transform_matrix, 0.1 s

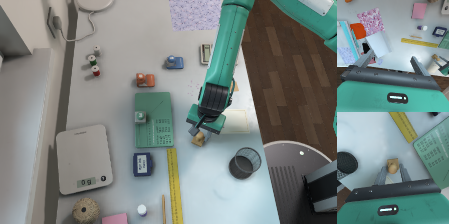R 531 -134 793, 8 15 -99, 89 -45 0, 38. L 638 273 1059, 0 0 -100, 0 -100 0, 110. Camera 687 216 1694, -5 -44 -90, -100 6 3
right matrix: 0.448 0.891 0.076 0.531 0.878 -0.454 0.151 -0.134 0.169 -0.001 -0.986 0.793; gripper: 0.038
left matrix: 1.000 0.001 -0.002 0.638 0.001 -1.000 -0.001 0.273 -0.002 0.001 -1.000 1.059; gripper: 0.110

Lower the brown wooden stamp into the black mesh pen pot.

right matrix: 0.448 0.891 0.075 0.531 0.878 -0.454 0.151 -0.134 0.168 -0.002 -0.986 0.793; gripper: 0.014
left matrix: 1.000 0.001 -0.001 0.638 0.001 -1.000 0.000 0.273 -0.001 0.000 -1.000 1.059
